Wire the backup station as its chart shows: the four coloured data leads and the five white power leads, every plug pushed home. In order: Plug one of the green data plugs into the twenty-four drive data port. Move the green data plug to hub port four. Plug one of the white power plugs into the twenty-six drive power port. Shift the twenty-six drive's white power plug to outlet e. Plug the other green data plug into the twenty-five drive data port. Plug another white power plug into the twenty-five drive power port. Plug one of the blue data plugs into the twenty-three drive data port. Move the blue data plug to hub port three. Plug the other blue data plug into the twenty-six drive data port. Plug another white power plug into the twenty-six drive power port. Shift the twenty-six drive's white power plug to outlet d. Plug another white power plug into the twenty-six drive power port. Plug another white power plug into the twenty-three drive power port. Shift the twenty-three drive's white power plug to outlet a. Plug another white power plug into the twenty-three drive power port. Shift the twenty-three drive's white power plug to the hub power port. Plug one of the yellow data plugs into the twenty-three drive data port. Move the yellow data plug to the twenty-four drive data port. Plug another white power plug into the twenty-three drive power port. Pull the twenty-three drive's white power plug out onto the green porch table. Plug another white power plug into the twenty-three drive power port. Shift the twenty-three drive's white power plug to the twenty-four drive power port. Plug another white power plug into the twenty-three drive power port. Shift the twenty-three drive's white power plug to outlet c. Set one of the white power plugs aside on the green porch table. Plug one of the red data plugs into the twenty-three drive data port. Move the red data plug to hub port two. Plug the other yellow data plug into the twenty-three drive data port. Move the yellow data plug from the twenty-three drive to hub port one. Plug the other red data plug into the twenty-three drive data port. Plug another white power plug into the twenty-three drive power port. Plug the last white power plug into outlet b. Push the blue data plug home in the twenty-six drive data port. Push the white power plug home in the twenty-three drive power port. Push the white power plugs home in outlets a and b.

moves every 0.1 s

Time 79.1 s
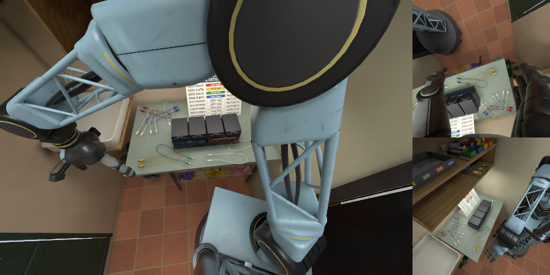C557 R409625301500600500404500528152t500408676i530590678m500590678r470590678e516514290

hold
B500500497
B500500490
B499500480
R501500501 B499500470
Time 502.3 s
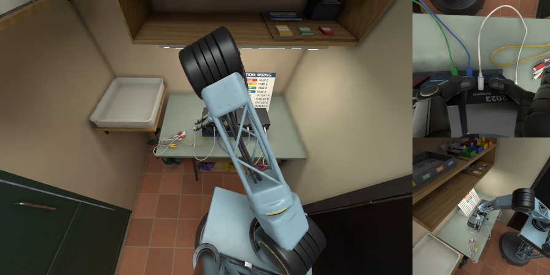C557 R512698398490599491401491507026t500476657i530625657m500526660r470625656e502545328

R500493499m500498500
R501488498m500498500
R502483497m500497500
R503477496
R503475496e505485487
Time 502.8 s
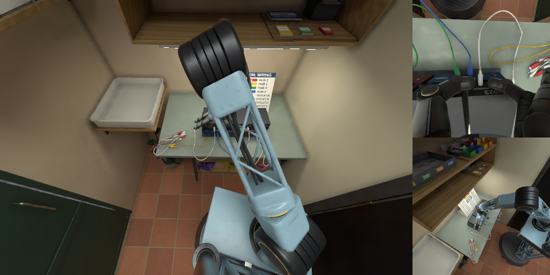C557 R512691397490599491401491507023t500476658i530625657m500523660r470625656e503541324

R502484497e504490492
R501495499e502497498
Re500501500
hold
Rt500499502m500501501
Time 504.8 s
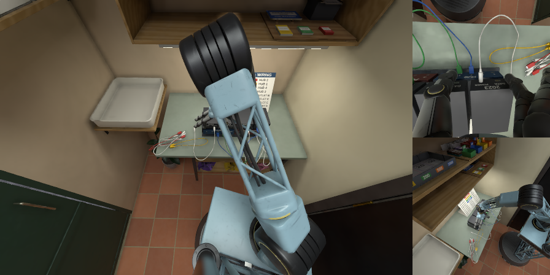C557 R513686396490599490401491507110t500432684i530625657m500566684r470625656e504538322

Rt500510501m500481501
Rt500508500m500486500
Rt500508499m500490499
Rt500509498m500493498
Rt500511498m500494498
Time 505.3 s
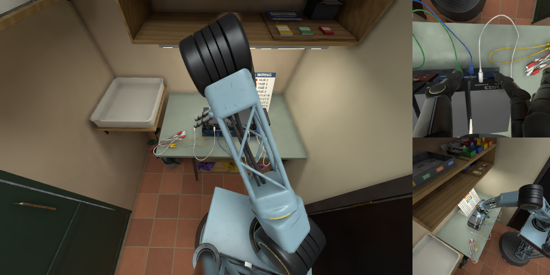C557 R513686396490599490401491507072t500446684i530625657m500541685r470625656e504538322

Rt500512497m500494498
R500500500500500501500t500509494m500480494
R500500499499499506500t500526493
R501501497498498512500t500519494m500489495
R502503495498498517500m500498498e533497517
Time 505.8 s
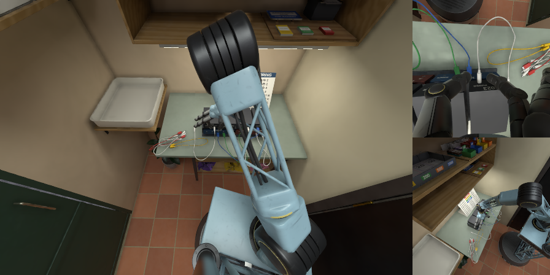C557 R513687395483598489402483506028t500470678i530625657m500521679r470625656e509537324

R501505493499499522500e537499520
R498509489501499526500e535504522
R497513487503501527500t500501500e531509523
R496517486507503524500e531509520
R495516488511506518500
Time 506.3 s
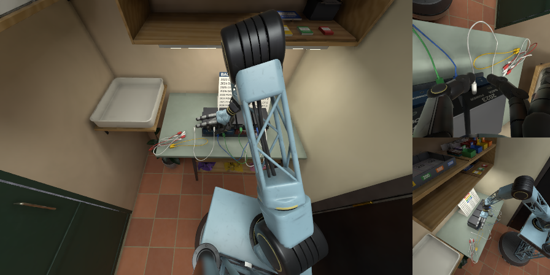C557 R510692390446584492416446504024t500475676i530625657m500522678r470625656e525540334

R497511492516508508500
R498504497519510499500
R499499500519510491500
R502496503517508488500
R502494505515507487500t500499500
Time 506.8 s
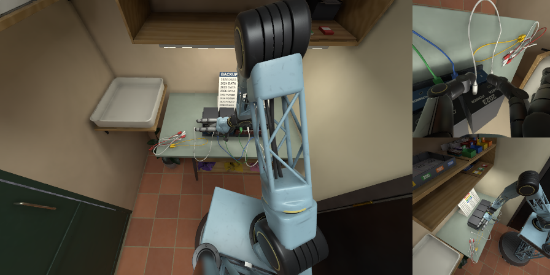C557 R510694390449583525415448500023t500476676i530625657m500522678r470625656e528532328

R502495504513506487500t500499500e475488476
R501495503512505487500
R501496502512504487500
R501497502511503488500
R500498502511503488500
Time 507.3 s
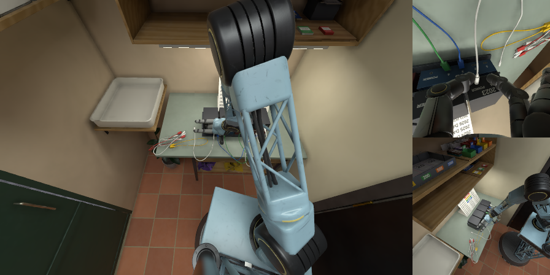C557 R511692392469584545406467498024t500475676i530625657m500522678r470625656e514529317

R500498502511503487500e453508478
R499498501512503487500e450511477
R500499500512503486500e447516475
R500500501512502486500e443522474
R499503501511502487500e444527476
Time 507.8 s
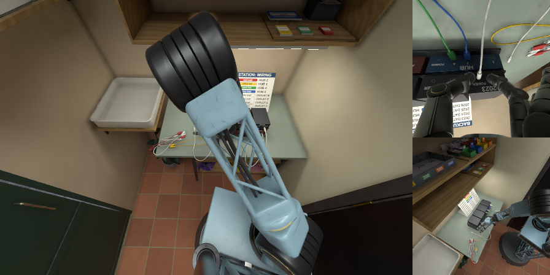C557 R512691393489578561401488498024t500475676i530625657m500522678r470625656e491535306

R499505502509502490500
R499507503506501494500
R500509504
R501508503
hold
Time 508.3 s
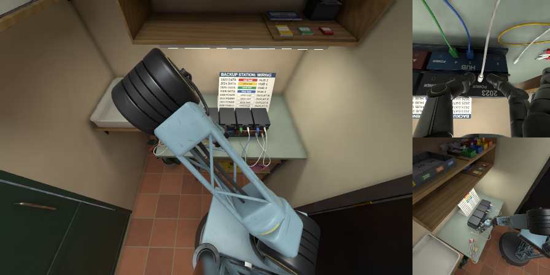C557 R512695395497574568400497499024t500475676i530625657m500522678r470625656e477545303

hold
hold
hold
hold
R501499500501500500500t500501500m500499500
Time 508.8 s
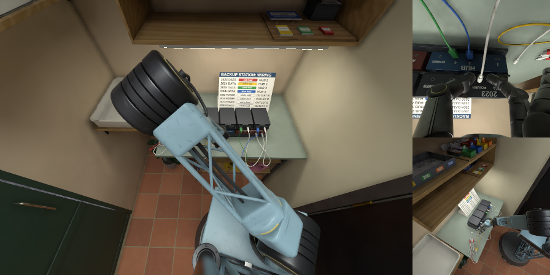C557 R512695395497573568400497499024t500475676i530625657m500522678r470625656e477545303

R502499500t500504500m500496500
Rt500505500
Rt500505500m500495500
Rt500505500m500495500
Rt500505500m500495500
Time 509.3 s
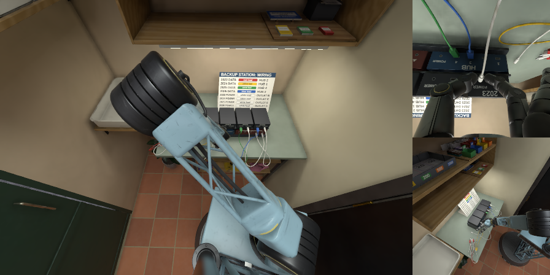C557 R512695395497573569400498499013t500481676i530625657m500516678r470625656e476545303

Rt500505500m500495500
Rt500505500m500495500
Rt500505498i500499501m500492497r500499501
Rt500516493i500494505m500475488r500494505
Rt500526486i500493506m500460476r500493506
Rt500529483i500492506m500457471r500493506
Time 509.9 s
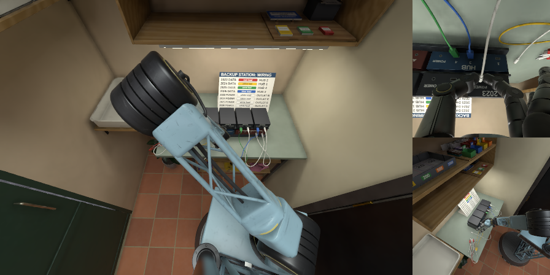C557 R512695395497573569400497499005t500485675i530620661m500512678r470620661e476545303

R501500499t500530483i500492506m500456471r500492506
Ri500492506r500492506
Rt500529484i500508494r500508493
Ri500512490r500512490
Ri500512490
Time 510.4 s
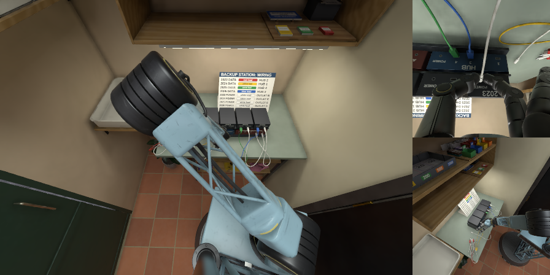C557 R512695395497573569400497498004t500485675i530623659m500512677r470623658e476545303

hold
Ri500505495
Ri500504496
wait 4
R500500496
R500500494
R500500491
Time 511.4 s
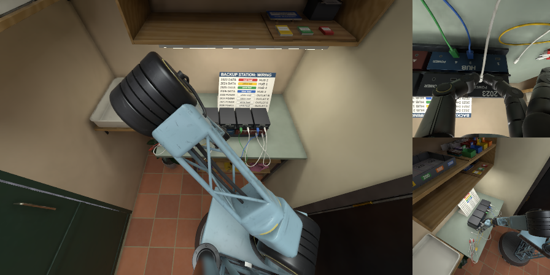C557 R512695394497573569400497499004t500485675i530624658m500512677r470626656e476545302

R500499488
R500499486
R500499488
hold
hold
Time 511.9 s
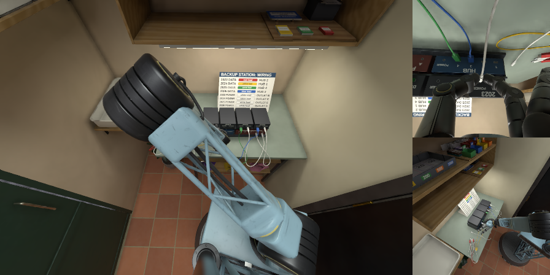C557 R512695389497573569400497498004t500485675i530624658m500512677r470626656e475545300

hold
R501495494499500500500
R501489488498500501500
R505484483496500502500
R512484483494499503500
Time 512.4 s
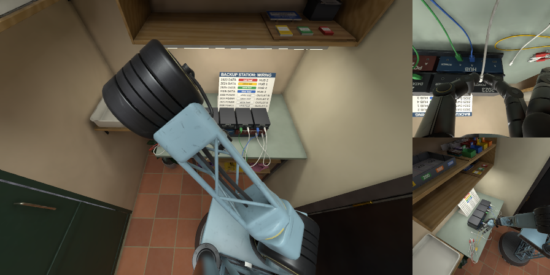C557 R513691385496575567400496498004t500485675i530624658m500512677r470626656e480539297

R524491490493499503500e535477508
R535498497493499503500e529490519
R539504503493499503500e523500527
R540505506493499504500e526501531
R541506505494499503500
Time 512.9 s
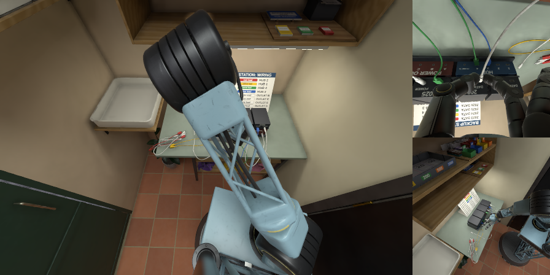C557 R531691383490582557401490497004t500485675i530624658m500512677r470626656e494533306

R542505504495499502500
R542504502496499502500
R542502500
R541503497499500500500
R538507495501501499500
